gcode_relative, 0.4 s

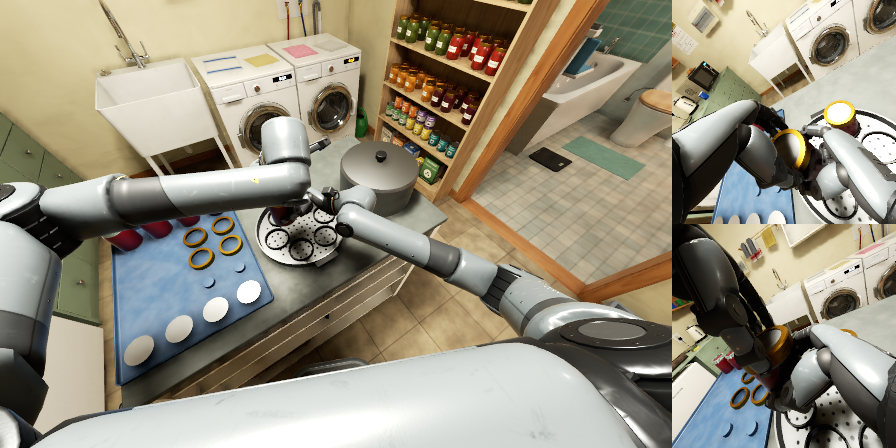R 541 79 167, -16 89 -43, 98 18 0, 64, tips 17 8 123, 27 88 124, 6 88 124, -13 40 67. L 542 75 233, 0 0 -100, -78 -63 0, 65, tips 16 -6 124, 27 -86 125, 6 -88 125, -14 -43 56. Camera 123 -10 644, 58 -9 -81, -15 -99 0

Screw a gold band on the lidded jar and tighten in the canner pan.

T1 G91 G1 X0.0 Y-0.1 Z0.0 A0.0 B0.0 C0.0 S44.2
T1 M100 (thumb) 1.9 30.9 -6.5
T1 M100 (index) -0.2 -7.5 -0.3
T1 M100 (middle) 0.0 -7.4 -1.9
T1 M100 (ring) 0.2 -0.7 -1.9
T2 G91 G1 X0.0 Y-0.1 Z0.0 A0.0 B0.0 C0.0 S49.5
